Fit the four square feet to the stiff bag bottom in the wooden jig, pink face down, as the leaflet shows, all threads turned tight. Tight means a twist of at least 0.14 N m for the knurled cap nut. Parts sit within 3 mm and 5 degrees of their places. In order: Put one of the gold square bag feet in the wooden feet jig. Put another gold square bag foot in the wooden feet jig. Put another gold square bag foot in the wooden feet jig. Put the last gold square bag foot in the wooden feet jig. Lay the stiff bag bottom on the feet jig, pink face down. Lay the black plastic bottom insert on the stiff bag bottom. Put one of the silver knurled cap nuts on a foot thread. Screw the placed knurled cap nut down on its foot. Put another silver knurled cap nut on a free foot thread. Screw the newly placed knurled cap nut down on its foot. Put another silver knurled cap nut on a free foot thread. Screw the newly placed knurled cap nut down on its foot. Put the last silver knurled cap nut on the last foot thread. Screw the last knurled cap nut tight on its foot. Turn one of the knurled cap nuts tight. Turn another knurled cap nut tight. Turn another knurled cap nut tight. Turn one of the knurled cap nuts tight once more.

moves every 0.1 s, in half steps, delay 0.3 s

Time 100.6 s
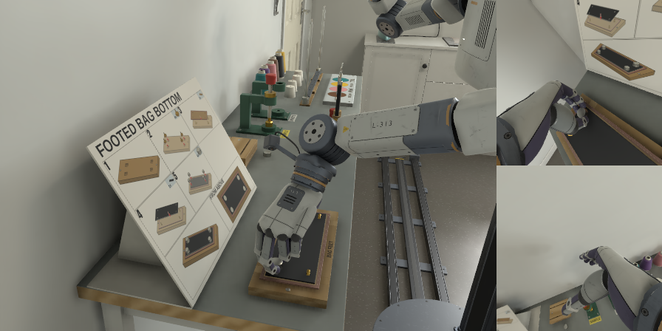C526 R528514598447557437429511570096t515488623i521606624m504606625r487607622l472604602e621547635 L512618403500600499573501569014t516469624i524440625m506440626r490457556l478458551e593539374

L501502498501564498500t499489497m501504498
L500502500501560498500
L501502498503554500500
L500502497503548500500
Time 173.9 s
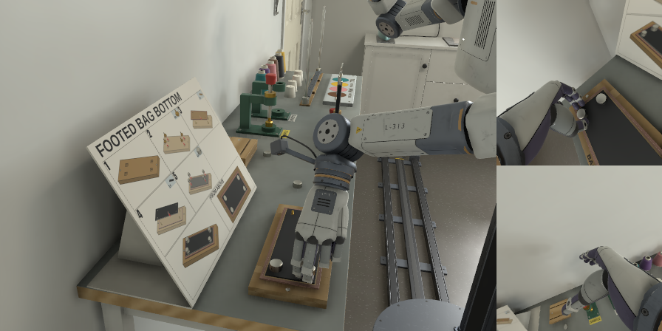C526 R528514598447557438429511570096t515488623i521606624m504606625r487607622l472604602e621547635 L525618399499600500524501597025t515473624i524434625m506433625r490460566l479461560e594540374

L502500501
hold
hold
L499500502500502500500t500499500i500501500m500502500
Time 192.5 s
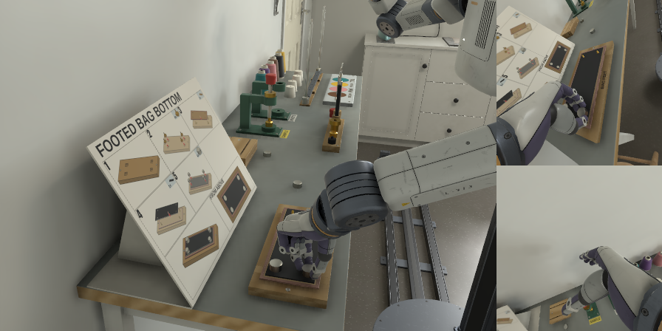C526 R528514598447557438429511570096t515488623i521606624m504606625r487607622l472604602e621547635 L526618399500600500534500406014t516468624i524438625m506438626r490457556l478459551e604536368

L499500502497622498500t497492498
L499498502497622498500t497490497i499505499m500505498e427500570
L500498500497618498500t498489496i499507498m500505498
L501498498497582498500t499489497
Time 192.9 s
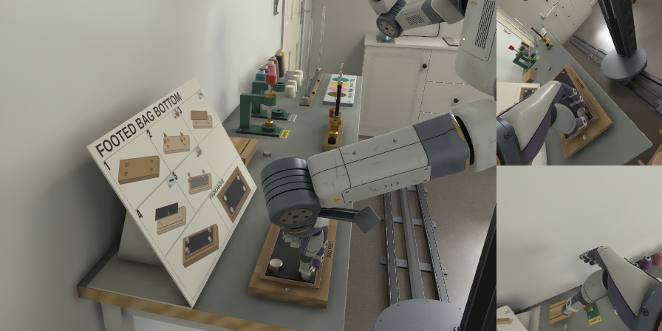C526 R528514598447557438429511570096t515488623i521606624m504606625r487607622l472604602e621547635 L526619399499600501453500412015t516468624i524438625m506439625r490457556l478459551e586541380

L502498497498536496500t500491497i499509497m500502499
Lt501492498
Lt501492498
Lt501493498
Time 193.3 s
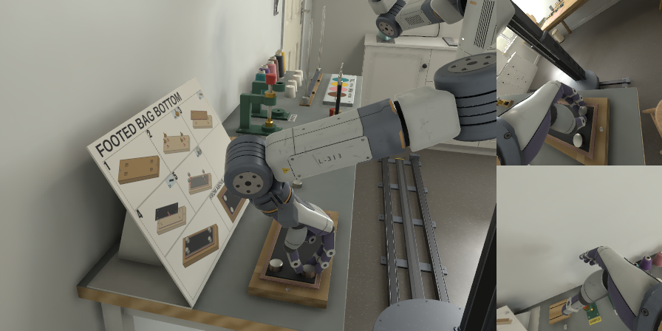C526 R527514599447557437429511570096t515488623i521606624m504606625r487607622l472604602e621547635 L525618400499600501405500469013t513466623i524436626m506441625r490457556l478459551e574541391

Ll500500499
L502494497t501495499i499505499m500501500
L502482497t500499500i500501500m500501500l500500501
L502470507497492500500t500501500i500498500m500498500l500500501
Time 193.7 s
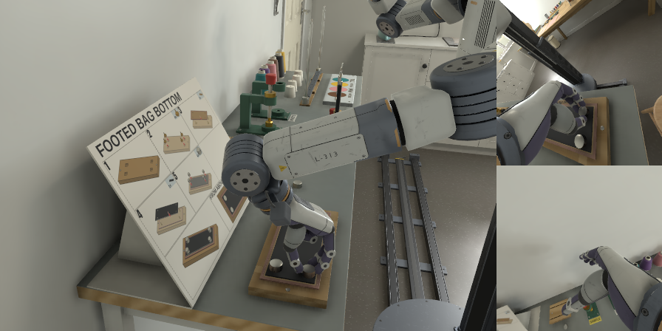C526 R527514598447557437429511570096t515488623i521606624m504606625r487607622l472604602e621547635 L525618400500600501404501473013t513467623i524436625m506441625r490457556l478459551e574541392

L504464531499474502500t500504500i500495500m500496500e508480481
L505472561500452500500t500509500i500492500m500490500r500502502l501501502
L506484589500424500500t501508500i500495500m500491500r500501504l501501504
L507496603501406498500t502506501r500502507
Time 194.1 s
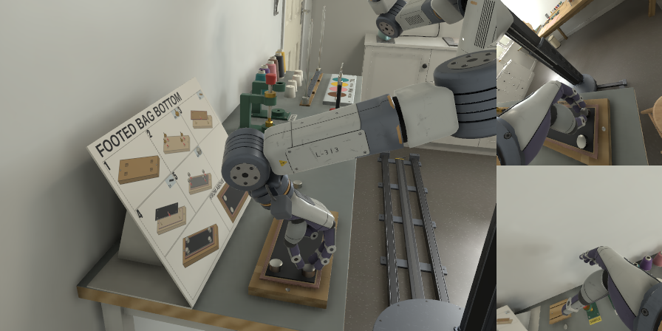C526 R527514598447557437429511570096t515488623i521606624m504606625r487607622l472604602e621547635 L525615400500600500404500471012t513466623i524437625m506441625r490457556l478459551e575540390

L508498606503404500500l500501503e542502460
L509498601502406501500r500500503e542494460
L508500599502408501500r500500502l500500502
L507500597503408500500r500500502l501500502
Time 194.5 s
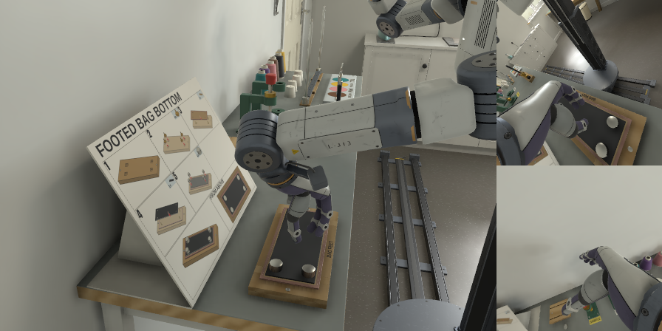C526 R527514598447557437429511570096t515488623i521606624m504606625r487607622l472604602e621547635 L526611417500600499429500429029t514475624i524430625m506431625r490458560l478460555e580539384

L506500595502412501500
L506500589502418501500r500500502l501500502e514482486
L506500576502430501500m500499501r500501501e498476496
L504500562502442501500r500501501l500500501e490480503
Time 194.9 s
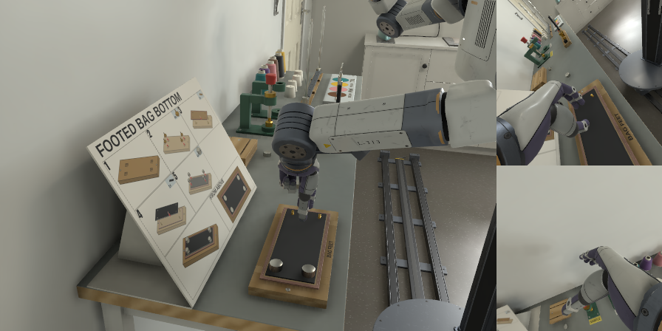C526 R528514598447557437429511570096t515488623i521606624m504606625r487607622l472604602e621547635 L527611438500600499487499401031t515476625i524430625m506430625r490459564l478460557e588538377

L504502557502450501500l500501501e485490509
L505500558502450501500e488514511
L504500559502448501500e493542515
Re495506496 L504500559500446500500e493560522
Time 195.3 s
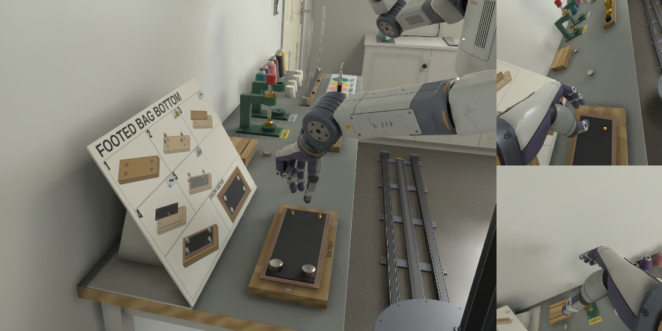C526 R528514598447557437429511570096t515488623i521606624m504606625r487607622l472604602e621547635 L528611452500600499534499406031t515476625i524430625m506430625r490459566l479460559e589534376

L503500561500442500500e490578535
L502502581500426500500e480612566
L504508595500412503500
L505518593500418503500
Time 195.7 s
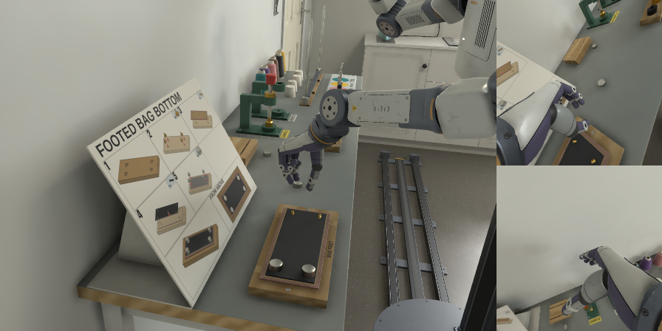C526 R528514598447557438429511570096t515488623i521606624m504606625r487607622l472604602e621547635 L529611466500600500568499427032t515476625i524430625m506429626r490460566l478461560e586541380

L503528577499436502500
L503534551499460502500
L502530527499482502500
L501518508500494500500
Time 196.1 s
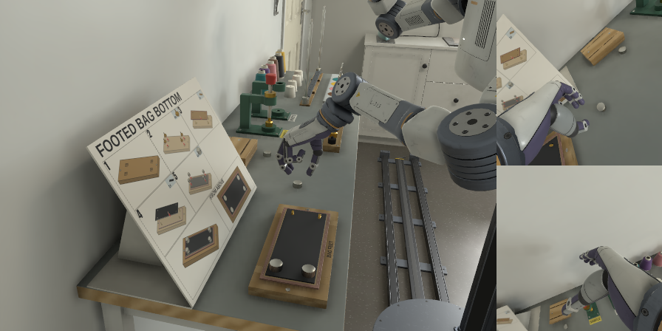C526 R527514598447557438429511570096t515488623i521606624m504606625r487607622l472604602e620547635 L530613483500600500597500474032t515476625i524430625m506429626r490460566l478461560e580562397

L502508501
hold
hold
hold
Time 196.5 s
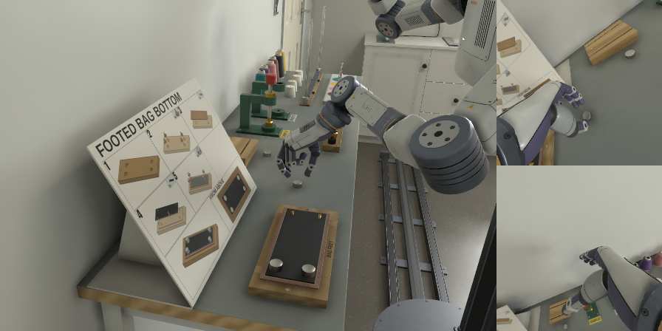C526 R528514598447557438429511570096t515488623i521606624m504606625r487607622l472604602e621547635 L530619491500600500600500493032t515476625i524430625m506429626r490460566l478461560e578570408

hold
hold
hold
hold
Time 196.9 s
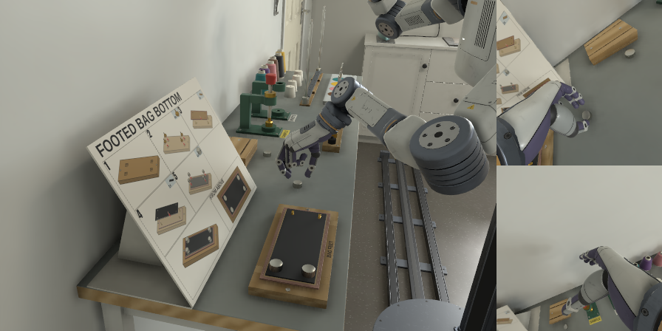C526 R528514598447557437429511570096t515488623i521606624m504606625r487607622l472604602e621547635 L531619491500600500600500493032t515476625i524430625m506429626r490460566l478461560e578570408

hold
L501502498
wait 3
L498512499
L500524497
L502528497
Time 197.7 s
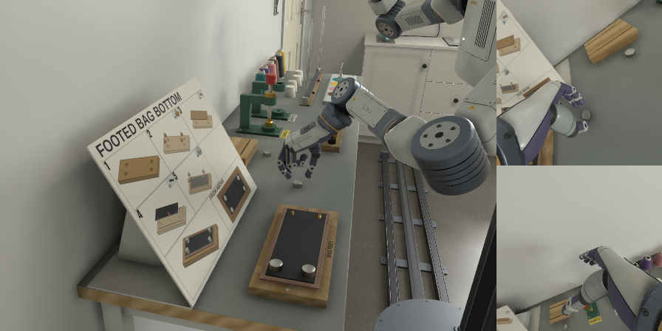C526 R528514598447557437429511570096t515488623i521606624m504606625r487607622l472604602e621547635 L531619491500600500600500493032t515476625i524430625m506429626r490460566l478461560e578570408

L501526498
L500516500
L500506500
hold
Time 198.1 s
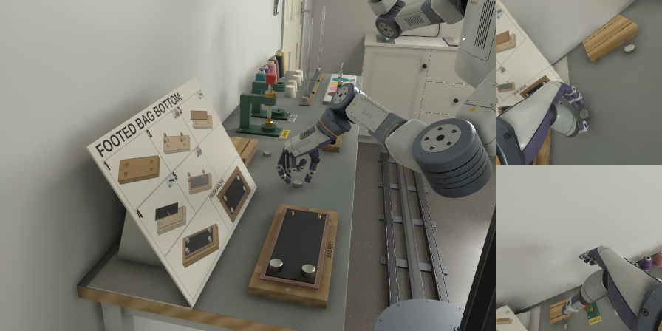C526 R528514598447557437429511570096t515488623i521606624m504606625r487607622l472604602e621547635 L531623490500600500600500493032t515476625i524430625m506429626r490460566l478461560e579571408

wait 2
Lt500487500i500512500m500513500
hold
Lt500491500i500509500m500509499
Lt501495498i499501499m500502498r500500499l500500499
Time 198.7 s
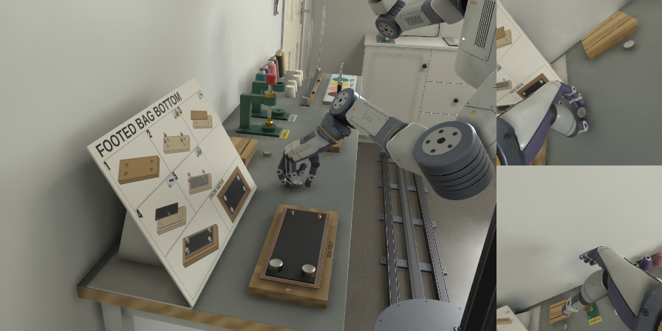C526 R528514598447557437429511570096t515488623i521606624m504606625r487607622l472604602e621547635 L531625490500600500600500493032t515476625i524430625m506429626r490460566l478461560e580572408

Lt501492497i499501499r500500497l501500497
Lm500502498
Lt501491498i499506499m500505499r500500497l501499497
Lr500500497l501499497
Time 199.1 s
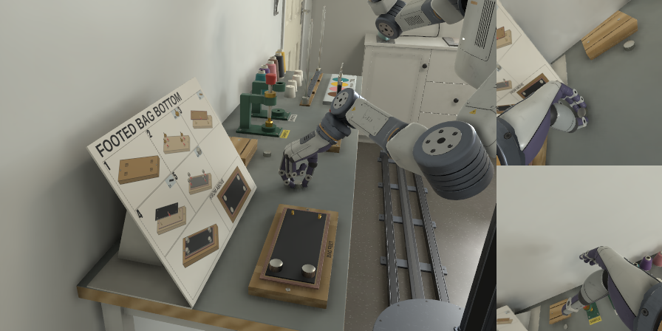C526 R528514598447557437429511570096t515488623i521606624m504606625r487607622l472604602e621547635 L531625490500600500600500493016t515469625i524438626m506438626r490460566l478461560e580572408

hold
Lr500500497l500500498
hold
L500498500r500499498l500499498
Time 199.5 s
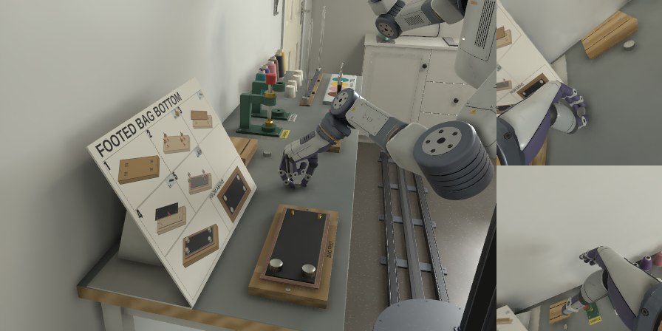C526 R528514598447557437429511570096t515488623i521606624m504606625r487607622l472604602e621547635 L531625490500600500600500493015t515468625i524438626m506438626r490460562l479460556e580572408

L500484497500498500500
L502468491500494500500e491484493
L504450473500484500500r500499499l500499499
L508444448498470499500
L511454419500446500500
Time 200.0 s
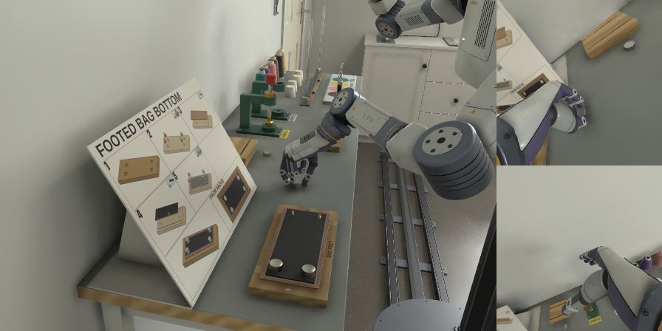C526 R527514598447557437429511570096t515488623i521606624m504606625r487607622l472604602e621547635 L531624490500600500600500493015t515468625i524438626m506439626r490459559l479459553e580572408

L514474402500428500500t500491497r499499499
L516488393500416500500e526508477
L516496390498412499500e525508479
L516502393498416499500e525510482
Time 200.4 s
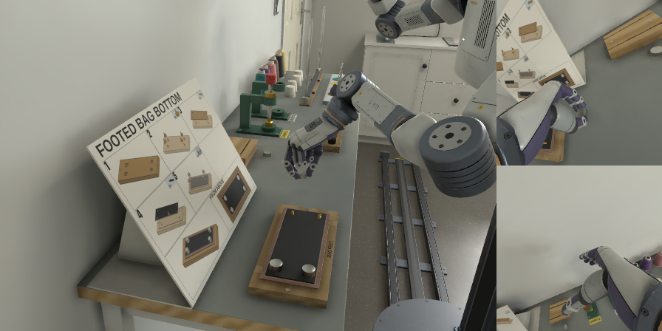C526 R527514598447557437429511570096t515488623i521606624m504606625r487607622l472604602e620547635 L532614482500600500600500509015t515468625i524438626m506439626r490459558l479459552e581569403

L514504402498420499500e508484473
L511504412498430499500e485446465
L508504429498446499500e479440468
L506510454498464499500e489462478
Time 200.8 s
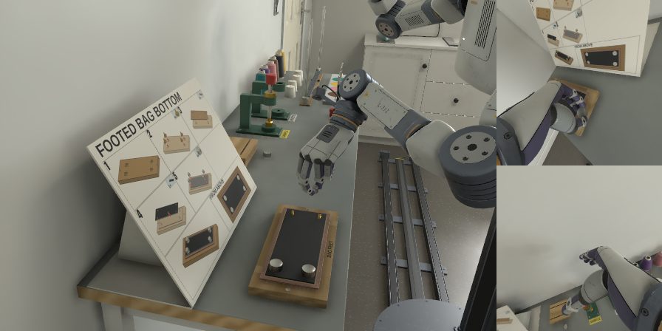C526 R528514598447557437429511570096t515488623i521606624m504606625r487607622l472604602e621547635 L536612458500600500573500568014t514468624i524438626m506439626r490458557l478458552e586571398

L503510477500482500500e495480491
L503508490500494500500e497488495
L501504496
hold
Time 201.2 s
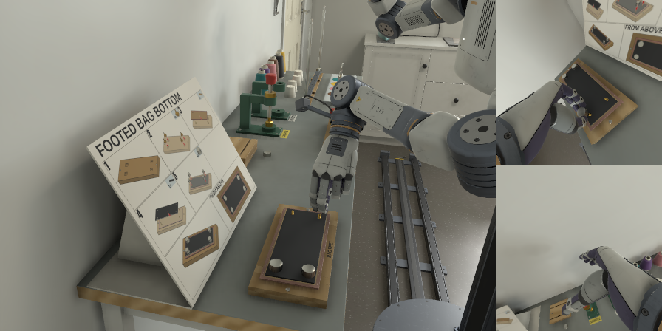C526 R527514598447557437429511570096t515488623i521606624m504606625r487607622l472604602e621547635 L538613443500600500541500591014t514468624i524438626m506439626r490458557l478458552e584561392

hold
hold
L500502500500498500500
hold
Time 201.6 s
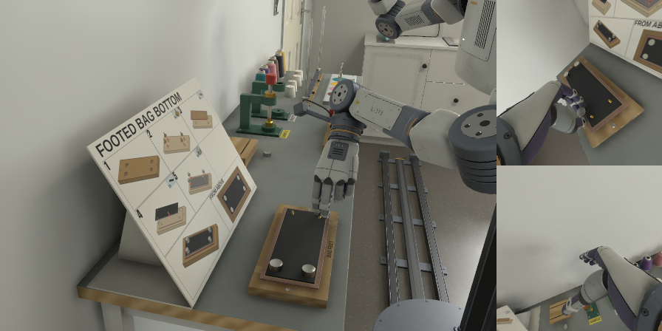C526 R528514598447557437429511570096t515488623i521606624m504606625r487607622l472604602e620547635 L538614441500600500538500592014t514468624i524438626m506439626r490458557l478458552e584560391

L502500501
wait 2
L497502508
L496502515500502500500
L493502518
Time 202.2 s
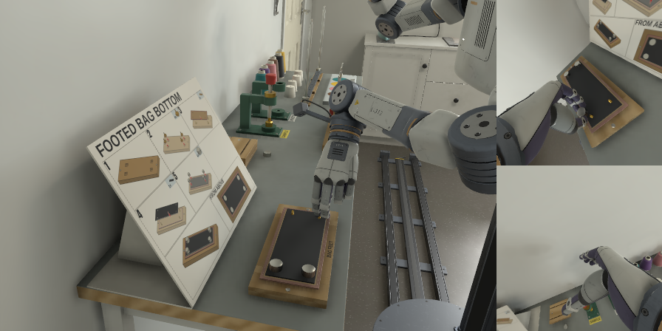C526 R528514598447557437429511570096t515488623i521606624m504606625r487607622l472604602e620547635 L538615441500600500537500593014t514468624i524438626m506439626r490458557l478458552e584560391

L493502515
L497506510t502491498
L500508503
L501508498
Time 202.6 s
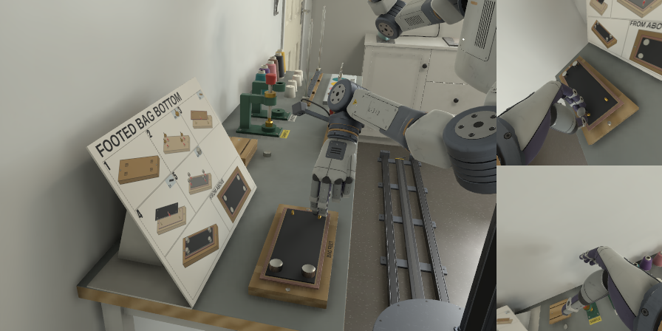C526 R528514598447557438429511570096t515488623i521606624m504606625r487607622l472604602e620547635 L537615444500600500538500592014t514468624i524438626m506439626r490458557l478458552e582561393

L500508500
L500510500
L500510500
hold
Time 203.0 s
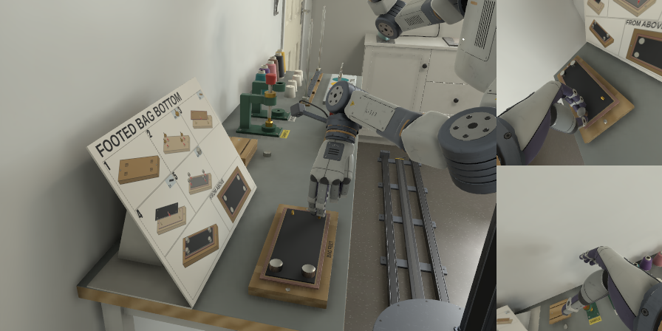C526 R528514598447557437429511570096t515488623i521606624m504606625r487607622l472604602e620547635 L537616445500600500538500592014t515468625i524438626m506439626r490458557l478458552e582562394

hold
hold
hold
L500500503501512498500t500490498i499506498m500505498
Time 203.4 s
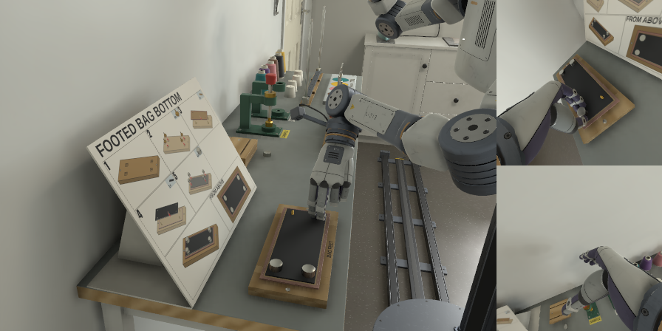C526 R528514598447557437429511570096t515488623i521606624m504606625r487607622l472604602e620547635 L537618445500600500538500593014t515468625i524438626m506439626r490458557l478458552e582563394

L500500503501530498500t500489497m500506498r500499499
L500500500500564500500i499507498l500500499e519464457
L502502501500598500500t501489497
L502502501500616500500
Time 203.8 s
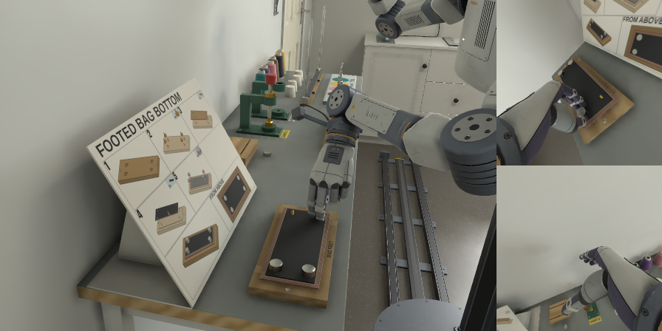C526 R527514598447557437429511570096t515488623i521606624m504606625r487607622l472604602e620547635 L537618445500600500543500590014t515467625i524438626m506438626r490458557l478458552e583562394

L503502500500620500500e559434422
L503502500501620498500
L502500501501618498500
L502500501503604500500
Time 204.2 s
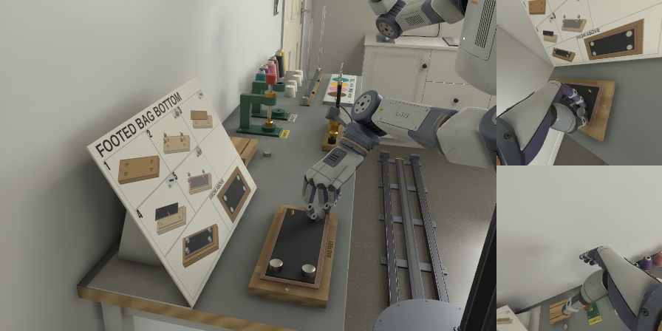C526 R528514598447557437429511570096t515488623i521606624m504606625r487607622l472604602e621547635 L537618445500600499591500542014t514467625i524439626m506438626r490457557l478458551e589553382

L501502498503594500500
L500502500503582500500e502454488
L500500500503570500500
L500500500500558500500
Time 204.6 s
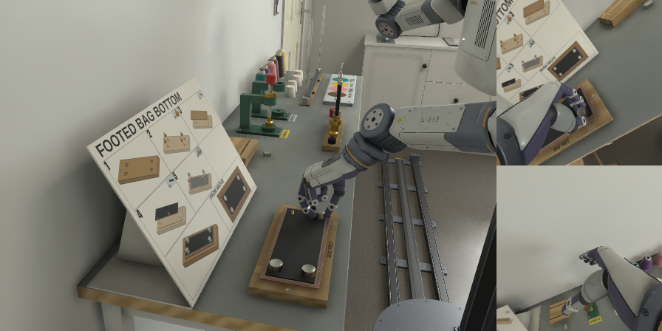C526 R528514598447557437429511570096t515488623i521606624m504606625r487607622l472604602e621547635 L537618445500600499593499464014t515467625i524439626m506439626r490457557l478458551e600541371

L500502500500554500500
L500502500500552500500
L498500499500556500500
L500500500500560500500e476500514
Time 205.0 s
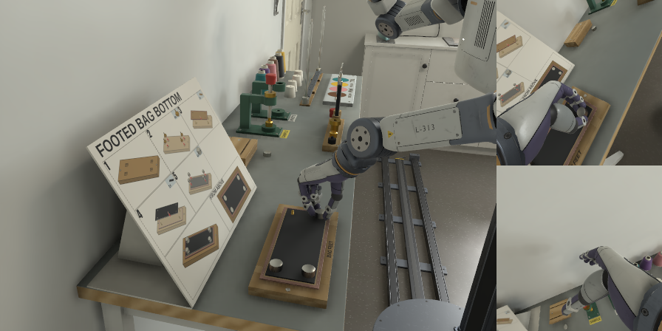C526 R527514598447557437429511570096t515488623i521606624m504606625r487607622l472604602e620547635 L537618444500600499566499425014t515468625i524439626m506439626r490457557l478458551e600533369

L499500502501560498500
L499500502501564498500
L500500500500580500500
L500500500500602500500e441520545
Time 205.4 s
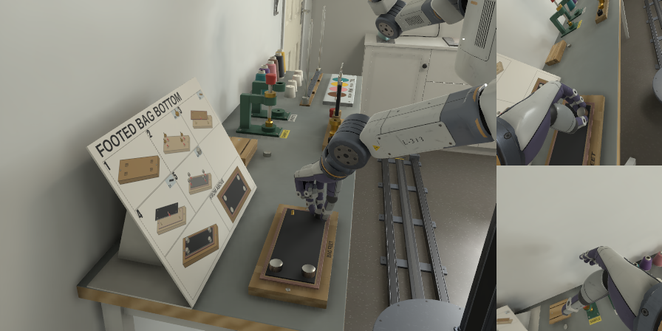C526 R528514598447557438429511570096t515488623i521606624m504606625r487607622l472604602e621547635 L537618444500600499536499407014t515468625i524439626m506439626r490457557l478458551e595531371

L499502502500616500500
L498500503500620500500e423512571
L499500502500620500500
L499500502500620500500e429498579
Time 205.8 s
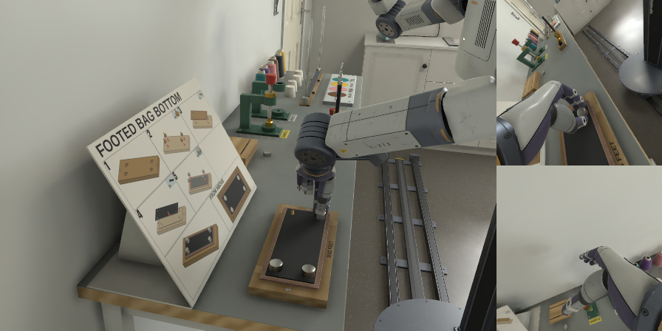C526 R528514598447557438429510570096t515488623i521606624m504606625r487607622l472604602e621547635 L537618444500600500469500405014t515468625i524439626m506439626r490457557l478458551e587535377

L499500502499620502500
L499500502497620500500
L499500502497618500500e459490562
L499500502499616502500
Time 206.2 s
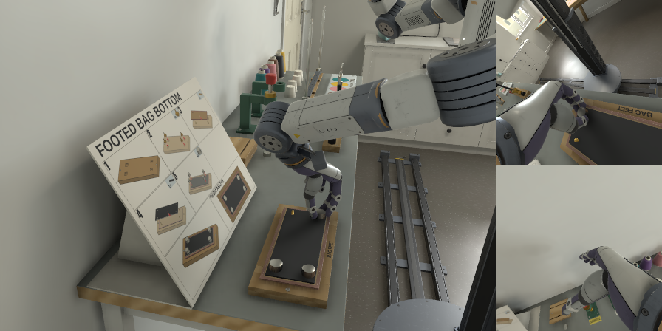C526 R527514598447557438429511570096t515488623i521606624m504606625r487607622l472604602e621547635 L537618444500600501408500461014t516468625i524439626m506439626r490457557l478458551e572537392

L499500502499582502500
L499500502499538502500t499489497m500504498r500500499
hold
hold
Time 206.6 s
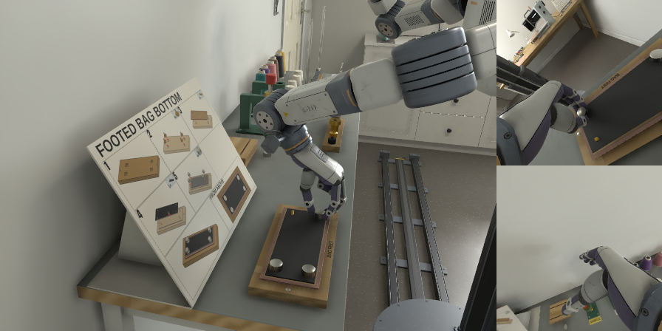C526 R527514598447557438429511570096t515488623i521606624m504606625r487607622l472604602e620547635 L537618445501600501409500541014t516468625i524438626m506439626r490457557l478458551e564535404

hold
L499500502499496502500t500493498i499504499m500503499
L500500500500484500500t500499500i500501500m500501500
L500500500500446500500t500502500i500498500m500498500e510504485
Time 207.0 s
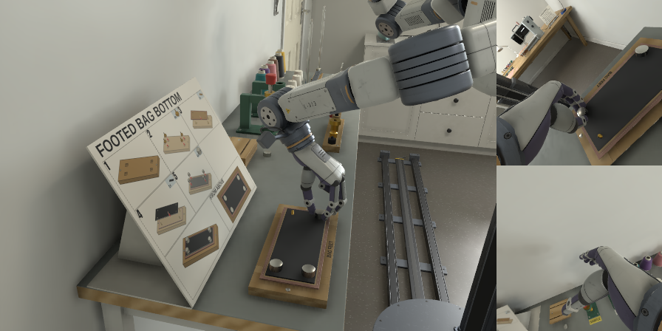C526 R528514598447557438429511570096t515488623i521606624m504606625r487607622l472604602e620547635 L537618445500600501412500548014t515468625i524438626m506439626r490457556l478458551e563535406

L500502500500406500500t500504500i500496500m500496500
L500502497500386500500t500506499i500494499m500494499r500501502l500501501e533510449
L501502496500380500500i499495499r500503503
L502498497502380501500t500502500i499498500m500498500r500502506l501502505e554502426
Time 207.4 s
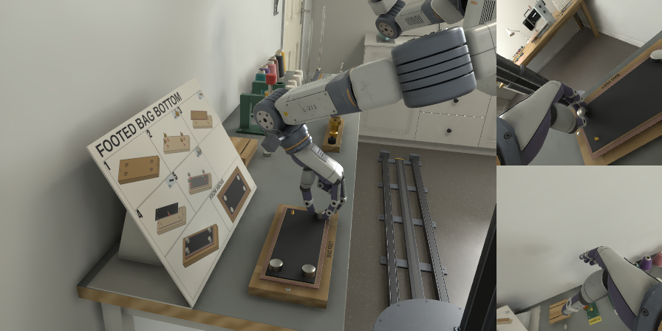C526 R528514599447557437429511570096t515488623i521606624m504606625r487607622l472604602e621547635 L537618445500600500403500523017t515469625i524437626m506437626r490457556l478458551e564535404

L504500498502380501500r500501504l501501504
L501498498502380501500i500502500m500501500r500500503l501502504
L501500498502382501500r500500502l500500504e574486426
L501500498502384501500r500500502l500500504
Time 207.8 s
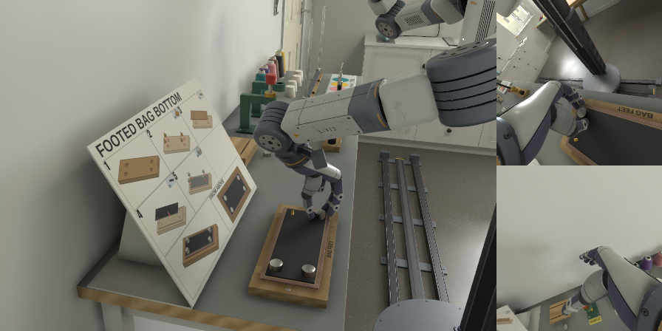C526 R527514598447557437429511570096t515488623i521606624m504606625r487607622l472604602e621547635 L537618445500600500419500441027t515474624i523432626m506432626r490460560l478460554e572537392

L503500500500386500500r500500502
L503498502502408501500r500500502e552476460
L503498502502434501500r500500502
L502500501500446503500r500500502e514476488
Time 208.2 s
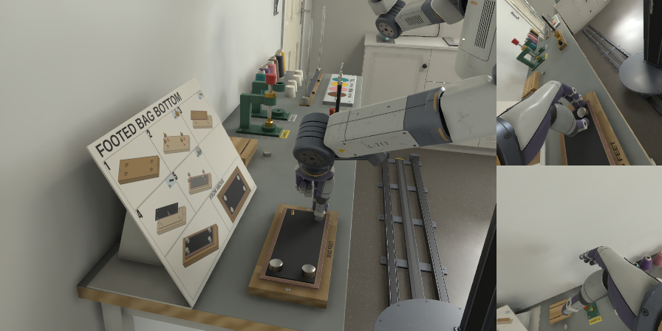C526 R528514598447557437429511570096t515488623i521606624m504606625r487607622l472604602e621547635 L537618444500600499480499402025t515474625i524433625m506433626r490460563l478461558e587535378

L500502500499448502500
L502500501500450500500e504476495
L502500501501452498500
L502500501501452498500
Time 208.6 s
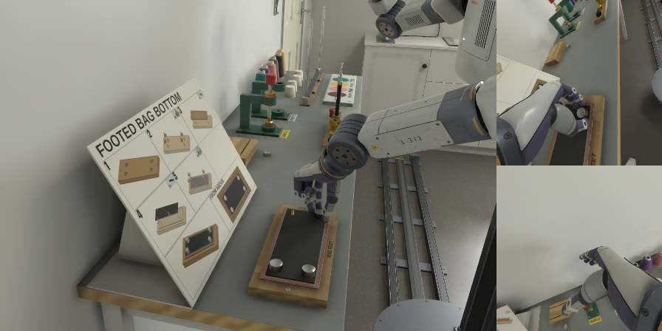C526 R528514598447557437429511570096t515488623i521606624m504606625r487607622l472604602e621547635 L537618444500600499539499408025t515474625i524433625m506433626r490460566l478461560e594530372

L502500501500452500500
L500500500499452502500
L498500499499448502500
L498500499500434500500
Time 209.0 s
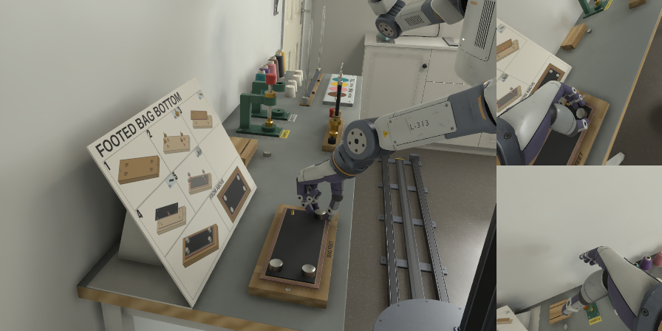C526 R528514598447557437429511570096t515488623i521606624m504606625r487607622l472604602e621547635 L537618445501600500568499427025t515474625i524433625m506433626r490460566l478461560e596528371

L499500502502420501500
L498500503502406501500e472542526
L496500502500392500500
L496500502500384500500e434548557
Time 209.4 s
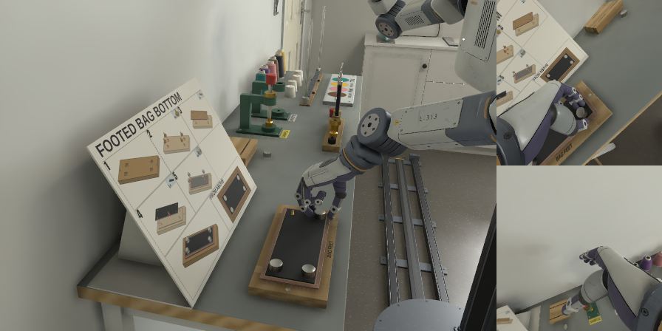C526 R528514598447557437429511570096t515488623i521606624m504606625r487607622l472604602e621547635 L538618445501600499592499461025t515474625i524433625m506433626r490460566l478461560e599534370

L499500502497380500500
L499500502497380500500
L500502503498378499500e442558582
L502502501500402497500
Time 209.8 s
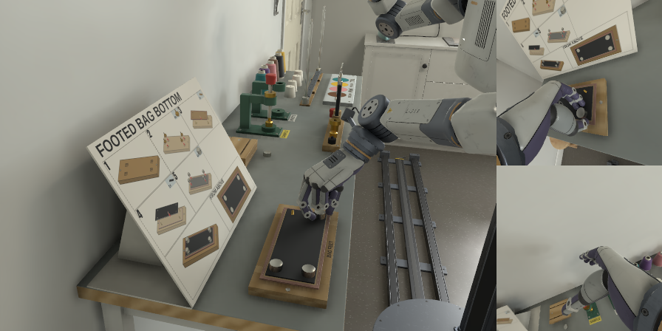C526 R528514598447557438429511570096t515488623i521606624m504606625r487607622l472604602e621547635 L537618445500600501596499527025t515474625i524433625m506433626r490460566l478461560e591544377

L502500501498448496500
hold
L500500500498498499500
L500500500
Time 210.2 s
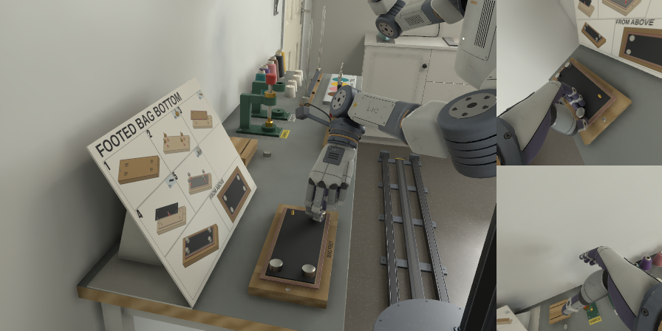C526 R527514599447557438429511570096t515488623i521606624m504606625r487607622l472604602e621547635 L537618445500600501543499590025t515474625i524433625m506433626r490460566l478461560e580555392

Lt500494500i500505500m500506500
L500500500500502500500
L500500500500504500500t500497500i500503500m500503500
L500500500500512500500t501496498i500501499m500502498r500500499
